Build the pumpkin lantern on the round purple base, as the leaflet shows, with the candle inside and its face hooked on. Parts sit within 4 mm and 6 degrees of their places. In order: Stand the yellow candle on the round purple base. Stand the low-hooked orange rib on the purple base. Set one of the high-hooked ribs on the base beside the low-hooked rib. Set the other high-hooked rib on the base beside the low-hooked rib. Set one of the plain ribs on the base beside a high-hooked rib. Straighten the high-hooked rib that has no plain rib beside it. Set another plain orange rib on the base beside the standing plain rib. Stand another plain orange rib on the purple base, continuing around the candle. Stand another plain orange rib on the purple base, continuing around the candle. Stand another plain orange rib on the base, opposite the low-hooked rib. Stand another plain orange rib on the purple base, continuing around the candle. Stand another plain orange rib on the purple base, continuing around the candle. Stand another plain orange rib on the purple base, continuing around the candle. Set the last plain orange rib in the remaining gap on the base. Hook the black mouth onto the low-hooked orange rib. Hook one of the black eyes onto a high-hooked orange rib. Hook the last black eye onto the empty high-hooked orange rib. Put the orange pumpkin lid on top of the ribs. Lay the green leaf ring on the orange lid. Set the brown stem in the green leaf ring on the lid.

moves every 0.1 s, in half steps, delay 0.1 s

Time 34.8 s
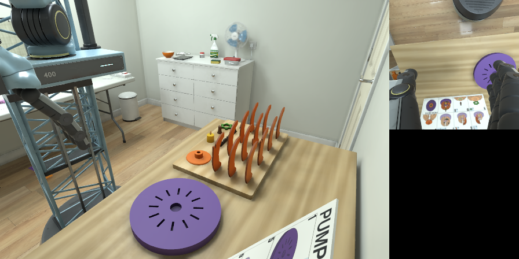C527 R426550331500600500567500574153t500408676i530590678m500590678r470590678e377399397

hold
Ri500503499r500503499
Ri500513494r500513494
Ri500520490r500520490
Ri500528483r500528483
Ri500521485r500521485
Ri500511491r500511491
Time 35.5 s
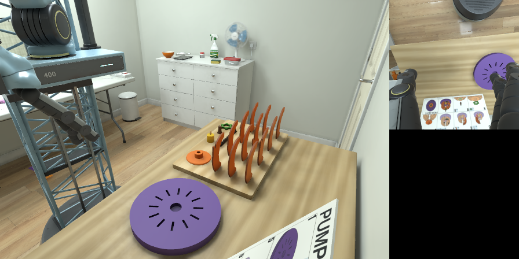C527 R426550331500600500567500574153t500407676i530619662m500590678r470619662e377399397

Ri500505496r500505496
hold
Ri500507494r500507494
R504500506500498500500t500504500m500497500
R511500515500496500500t500507500m500493500
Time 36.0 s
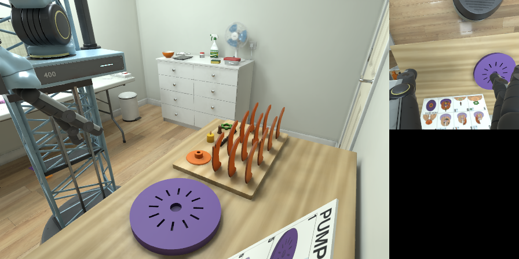C527 R427550331500600500567500574153t500408676i530623658m500589678r470623658e377399397

R526500534500492500500t500510500m500490500
R543502555500488500500t500510499m500490499
R555502572500484500500t500510499m500490499
R565502584500482500500t500508500m500490500
R568502589502480500500t500507500m500490500
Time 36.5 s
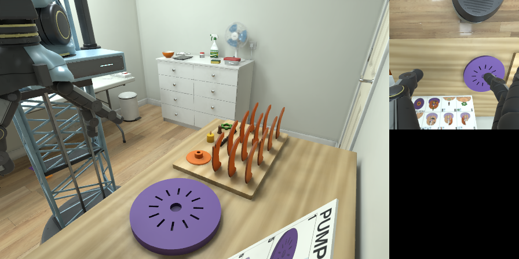C527 R438550345500600499558500581127t500423676i530625657m500573678r470625657e382396401

R570502591502478500500t500506500m500489500
R570502591502478498500t500507500m500489500
R568504591502480498500t500507500m500489500
R568502591502480498500t500508500m500489500
R570502589502480500500t500508500m500488500
